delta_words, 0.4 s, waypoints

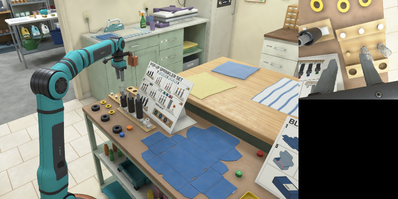R -213 614 1377, 0 100 0, -61 0 79, 42. Base. Camera 793, -2 49 87, 100 4 0

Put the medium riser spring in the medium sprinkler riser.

R left 23 down 51 away 112 tipaway 0 B500500500
